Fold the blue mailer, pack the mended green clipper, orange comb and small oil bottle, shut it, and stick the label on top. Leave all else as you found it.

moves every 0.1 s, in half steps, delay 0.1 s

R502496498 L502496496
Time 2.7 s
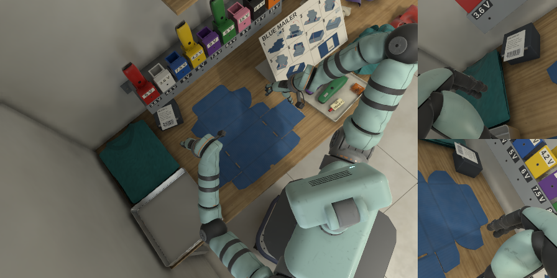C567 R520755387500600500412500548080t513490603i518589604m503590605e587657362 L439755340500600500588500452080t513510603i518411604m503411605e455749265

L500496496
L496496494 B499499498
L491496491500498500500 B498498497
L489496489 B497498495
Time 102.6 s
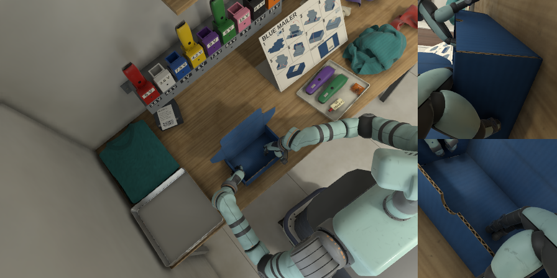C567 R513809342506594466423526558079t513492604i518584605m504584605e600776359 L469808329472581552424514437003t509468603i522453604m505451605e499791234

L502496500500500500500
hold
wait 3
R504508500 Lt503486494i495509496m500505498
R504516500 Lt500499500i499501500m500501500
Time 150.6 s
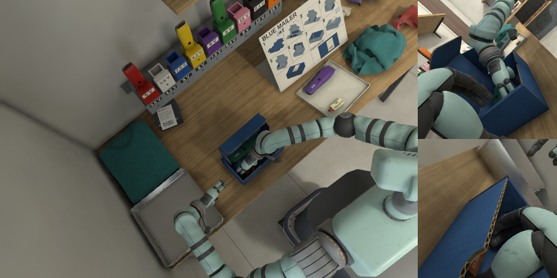C567 R483812334489599505417494445056t514503605i518572605m503572605e577761356 L455786304526591533445542428053t513494605i518428606m504428605e473765218

R504444500t499502500
R504420500t499504500
R518410495500504500500t498503500m501500500
R543412482498516498500t499500500i500499500m501499500
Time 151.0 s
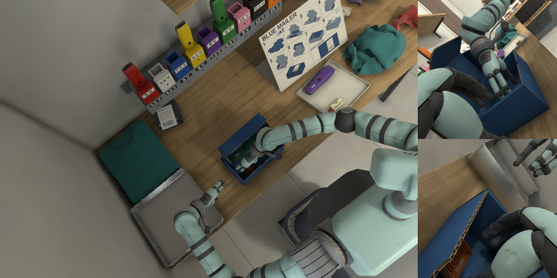C567 R483801334488599505417493445056t514503605i518572605m503572605e578758360 L455786304526591533445542428053t513494605i518428606m504428605e473765218

R563430487496526496500t500504500i500496500m501498500
R577460510496532496500t500502500i500499500m500499500
R587482535496536496500t500503500i500498500m500499500
R599492558496538494500t499500500i500501500m500501500
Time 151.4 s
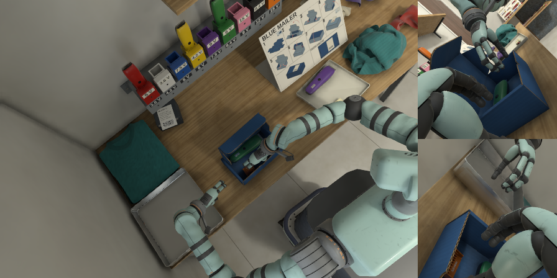C567 R495787333491599505409494460051t513506605i518570605m504571605e587754370 L455786304526591533445542428053t513494605i518428606m504428605e473765218

R608496571496538494500t500501500i500499500m500499500
R611498579496538494500i500501500m500501500
R603500584496538494500i500499500m500499500
R588500591496538494500t500505500i500497500m500498500e596494518
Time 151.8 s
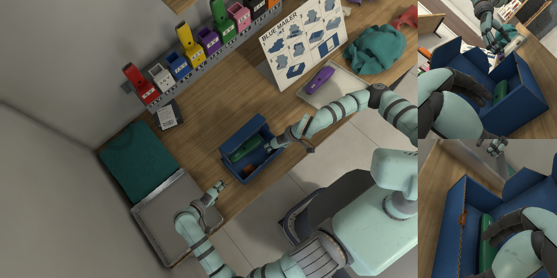C567 R517786348495600504401495488050t513507605i518570606m504571605e609755380 L455786304526591533445542428053t513494605i518428606m504428605e473765218

R572502598498538494500t500500499i499500500m500500501
R563504605498538494500t500501500i500501500m500500501
R567504603496538494500m500501500
R582504590498538494500m500499499
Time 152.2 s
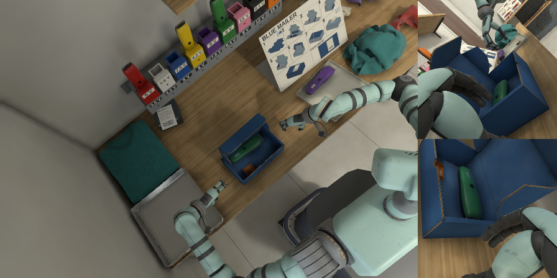C567 R534787369499600502401499516048t513509604i517569606m504570606e628753383 L455786304526591533445542428053t513494605i518428606m504428605e473765218

R597504578498538496500i500499500
R604504574498538496500
R604506570498538494500t500502500
R597508562498538494500t500501500
